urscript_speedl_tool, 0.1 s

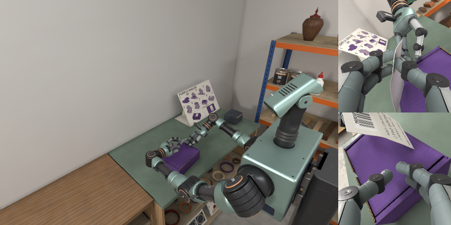R 106 900 1086, -72 54 -43, -27 34 90, 11, tips 0 -11 145, 12 10 147, -12 24 150. L 28 836 1030, 68 9 73, 52 64 -56, 0, tips 0 6 145, 12 -6 147, -12 -7 146. Base. Camera 1008, -2 51 86, 100 4 0

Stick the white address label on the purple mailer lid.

speedl(in_tool([0.067, 0.047, -0.017, 0.30, 0.20, -0.34]), a=5) # right
rq_move(232) # right
set_thumb([0.000, 0.000, 0.000]) # right
set_index([0.000, 0.000, 0.000]) # right
set_middle([0.000, -0.073, -0.018]) # right
speedl(in_tool([-0.038, 0.014, 0.015, 0.00, 0.00, 0.00]), a=5) # left
rq_move(255) # left
set_thumb([0.000, 0.000, 0.000]) # left
set_index([0.000, 0.000, 0.000]) # left
set_middle([0.000, 0.000, 0.000]) # left
set_base([0.000, 0.000, 0.00])
